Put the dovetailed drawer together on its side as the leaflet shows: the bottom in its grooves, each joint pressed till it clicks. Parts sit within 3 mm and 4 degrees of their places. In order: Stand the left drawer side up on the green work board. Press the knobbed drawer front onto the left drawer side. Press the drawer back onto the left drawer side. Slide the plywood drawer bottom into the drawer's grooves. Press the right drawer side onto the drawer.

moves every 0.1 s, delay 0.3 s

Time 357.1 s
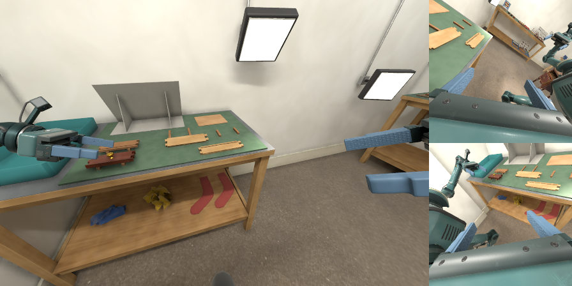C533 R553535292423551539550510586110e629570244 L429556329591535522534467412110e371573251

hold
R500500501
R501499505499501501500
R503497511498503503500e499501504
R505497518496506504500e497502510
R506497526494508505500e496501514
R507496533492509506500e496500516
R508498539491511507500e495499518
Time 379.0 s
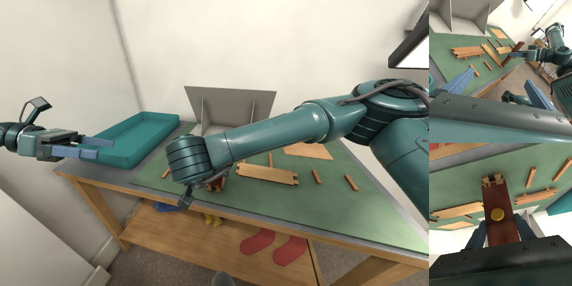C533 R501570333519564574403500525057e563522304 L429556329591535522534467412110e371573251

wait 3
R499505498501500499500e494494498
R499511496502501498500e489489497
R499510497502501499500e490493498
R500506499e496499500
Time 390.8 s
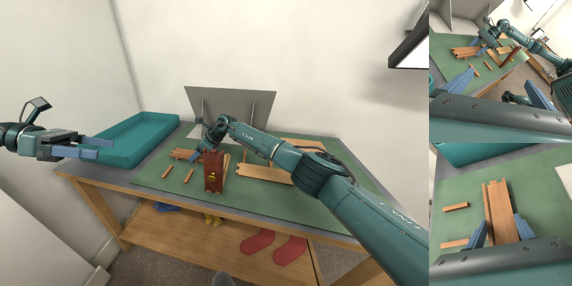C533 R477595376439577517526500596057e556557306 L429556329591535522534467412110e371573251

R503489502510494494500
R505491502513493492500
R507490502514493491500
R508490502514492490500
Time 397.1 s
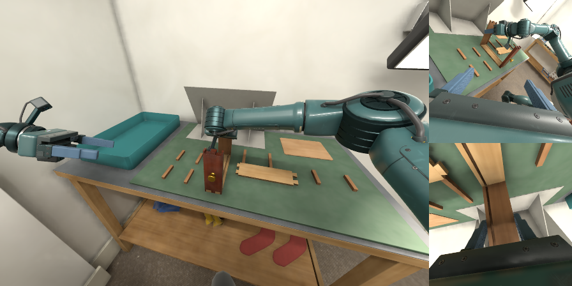C533 R513573383521564574404500527057e565526305 L429556329591534522534467412110e371573252

R500506500498500500500
R500502501
R500498501499500500500
R500496500
R500495500
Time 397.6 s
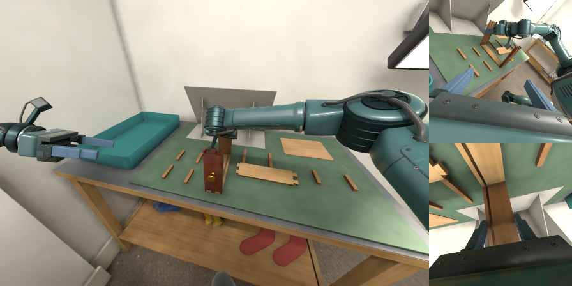C533 R513573382521564574404500527057e565525305 L429556329591535522534467412110e371573251

hold
R500499500500500500500
hold
hold
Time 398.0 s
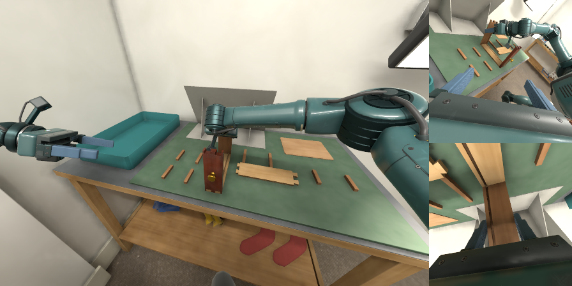C533 R513572382521564574404501527057e565525304 L429556329591535522534467412110e371572251

hold
R500502500
R500503500
R500504500
hold
R499503499
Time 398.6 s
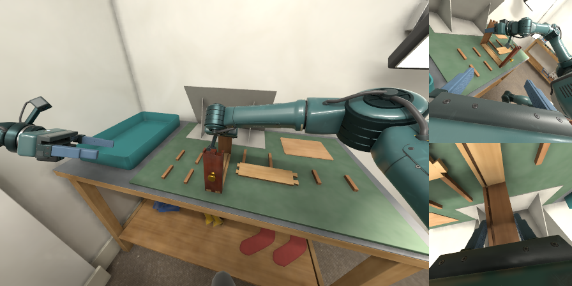C533 R513572382521564574404500527057e565525304 L429556329591535522534467412110e371573251

hold
hold
R499501499500499500521
hold
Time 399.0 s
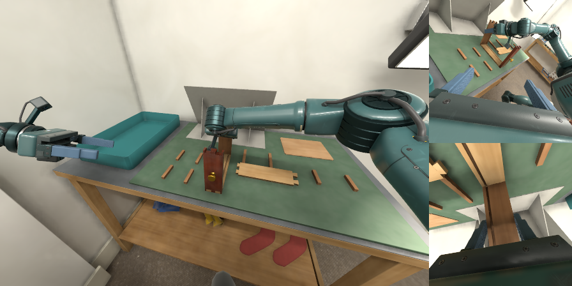C533 R513573383521564574404500527057e565525305 L429556329591535522534467412110e371573251

hold
hold
R501498500 L500499500
R500488499 L501495502500498502500
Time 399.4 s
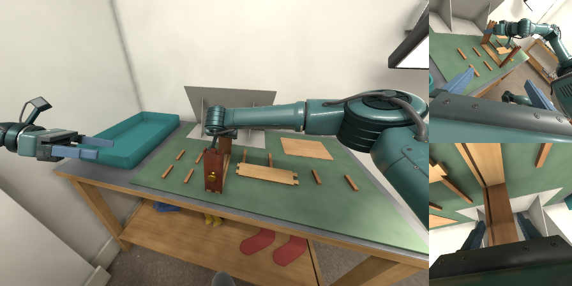C533 R513573382520564574403500526073e565525304 L429556329591535522534467412110e371573251

R499477498 L503490504500495504500
R499464496 L507486508499492507500
R499457496501501500500 L511485513499490509500
R500463497501504504500 L514486517499488510500e495472510
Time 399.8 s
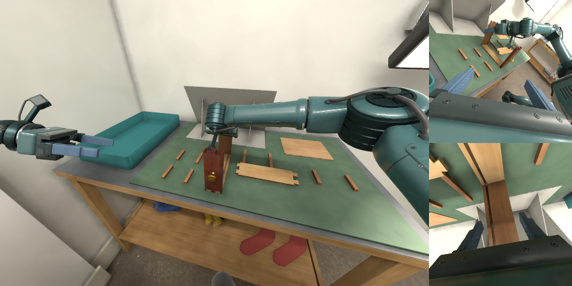C533 R513568382520564574403500526078e566523304 L429554330589537525538468413110e371570251

R501473498501506507500 L517487519499487510500e502487521
R503482500501509510500 L520487523499487510500e511501536
R503487500502511513500 L524487526500487510500e517503545
R503490501502512515500 L526489527500486511500
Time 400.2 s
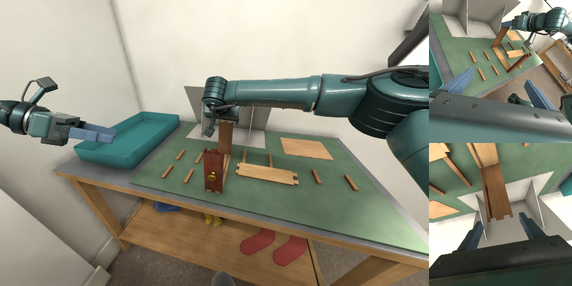C533 R513553380520564574405495531078e566516301 L435548336578550538556473422110e369560257

R505491501502512515500 L526491527500486511500
R505492501502512514500 L524494526500486511500
R505493501502513514500 L522498524500486510500
R506494502502513514500 L518502519500487510500
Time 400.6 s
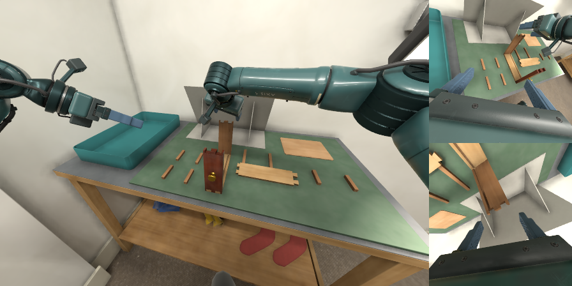C533 R514548380519566573413477544078e567516301 L445543346562561550572482433110e375560272

R507494503502512514500 L513505515500487509500
R508495503502512514500 L508507511500490507500
R507495502501513514500 L505509506501494505500
R507496502501513514500 L502508503501497503500
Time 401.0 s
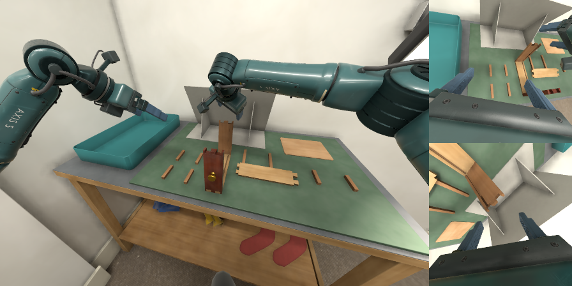C533 R517545381518568571433456559078e569516301 L454543356538569561587496451110e387555290

R508497503502513514500 L501504500500499501500
R509497504502513514500
R510497504501513514500
R510498503501513514500
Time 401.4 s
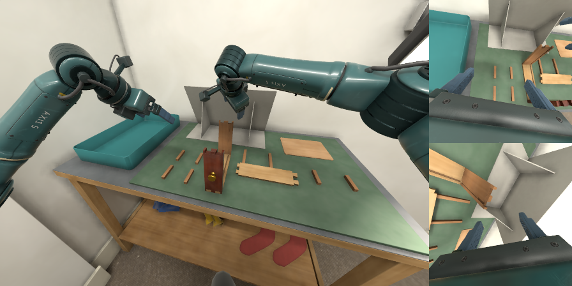C533 R520543382517569570456442569078e572517301 L456546358531571564590500457110e389555292

R510499503502513514500
R510500504502513513500
R510500504501513513500
R510500504501514514500
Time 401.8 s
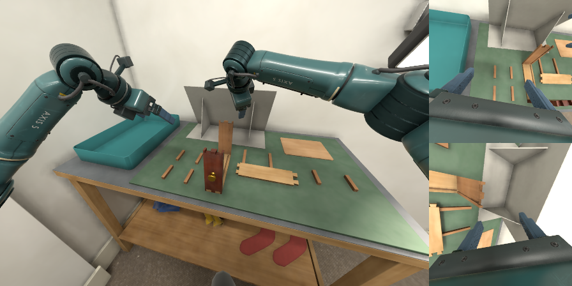C533 R525542383516571568484434573078e574519301 L456546358531571564590500456110e389555292

R510501504501514514500
R511501505501513513500
R511502505501513513500
R510503504501514513500
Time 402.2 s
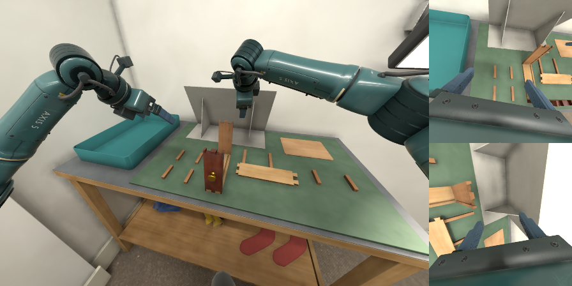C533 R529543385515573567513432572078e576520301 L456546358531571564590500456110e389555292

R511503504501514513500
R511502504501514513500
R511503504501514513500e505501499
R510504504501514513500
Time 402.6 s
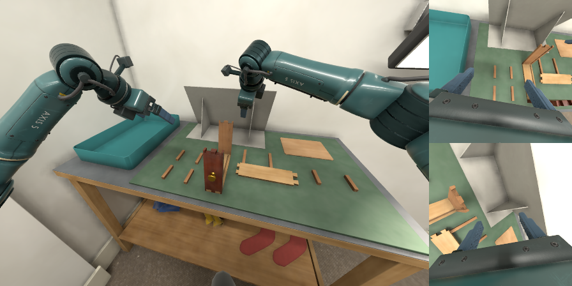C533 R534544387514574565540436565078e579523301 L456546358531571564590500456110e389555292

R510503504501514513500
R510504505500514513500
R510504505500514512500
R509504504500514512500
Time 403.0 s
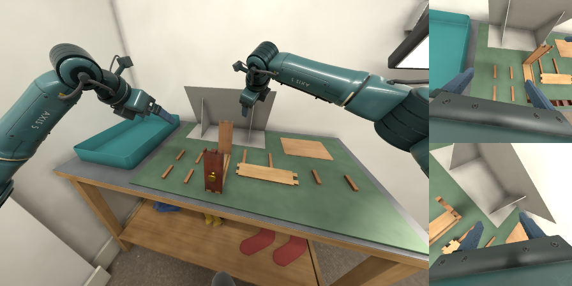C533 R538545388512576564565445552078e581524301 L456546358531571564590500456110e389555292

R509505503501514512500
R508506503501514512500
R508505503500514512500
R508505503500515513500
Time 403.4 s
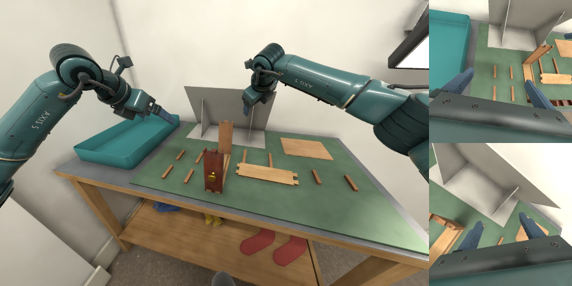C533 R542547390511578562584459536078e582526301 L456546358531571564590500456110e389555292

R507505503500515512500
R507506503500515512500
R506506503500514512500
R507506503500515512500
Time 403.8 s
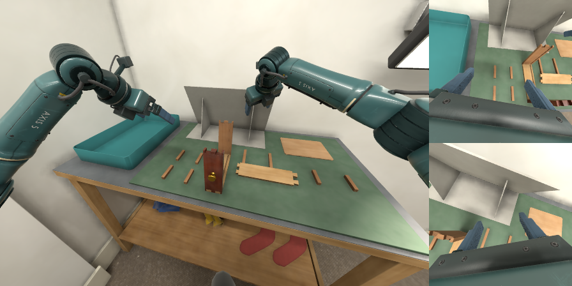C533 R546549392510579560596476515078e583528301 L456546358531571564590500456110e389555292

R506506502500515512500
R504506501500515511500
R503505501500514511500
R502506501500510508500
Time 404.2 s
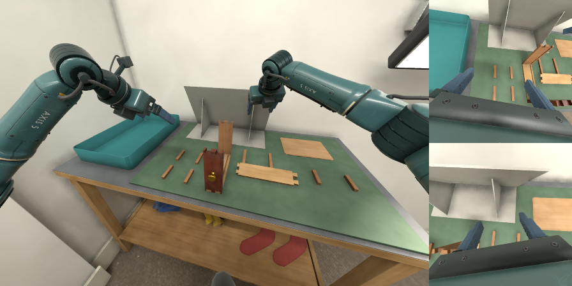C533 R548552393509581559600492496078e584530301 L456546358531571564590500456110e389555292

R503509501500507505500
R502508501500504503500
hold
hold
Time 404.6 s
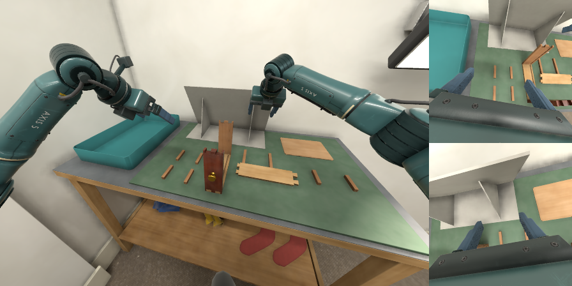C533 R549554393508582557597506478078e584532301 L456546358531571564590500456110e389555292

hold
B500499500
B500496500
B500491500
B499487500
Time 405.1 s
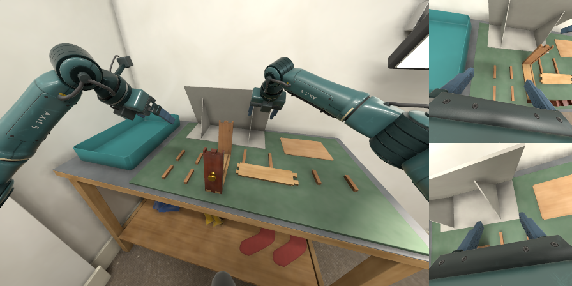C533 R550556393507582557597508476078e585533301 L456546358531571564590500456110e389555292

B499483500
B499479500
B499476500
B499473500
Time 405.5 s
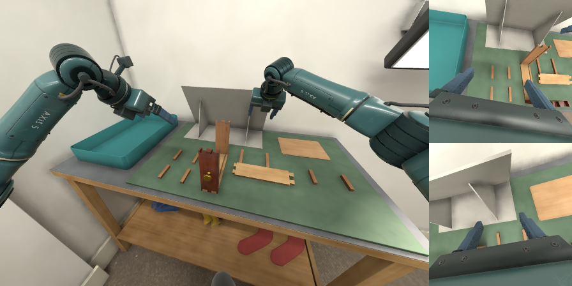C533 R550556393508582557597508476078e585533301 L456546358531571564590500456110e389555292

B499470501
B499467501
B498466500
B498464500
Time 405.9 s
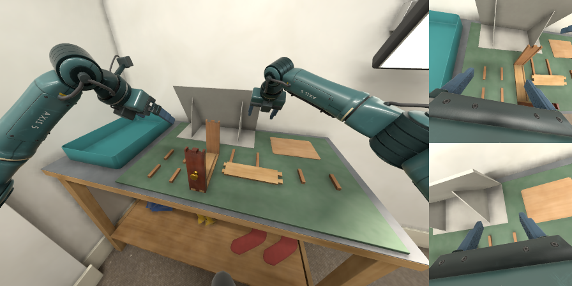C533 R550556393508582557597508476078e585533301 L456546358531571564590500456110e389555292

B498463500
B499462500
B499462500
B499462501
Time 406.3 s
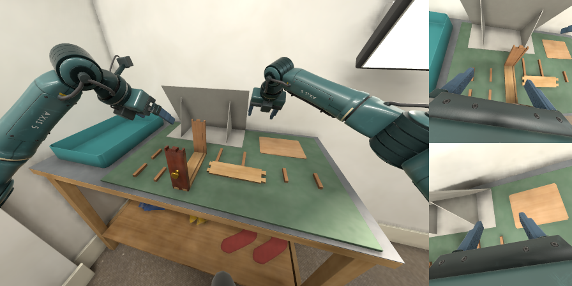C533 R550556393507582557597508476078e583533301 L456546358531571564590500456110e387555292

B498463501
B498464500
B498466500
B499467500
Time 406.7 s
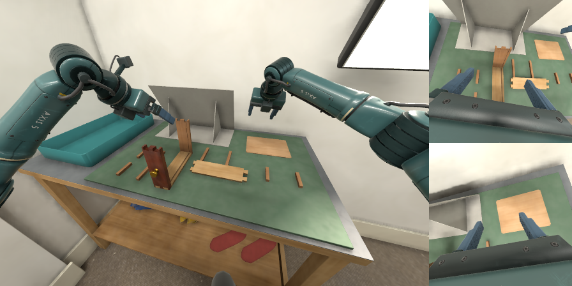C533 R550556393507582557597508476078e583533301 L456546358531571564590500456110e387555292

B499469500
B499472500
B499475500
B499479500
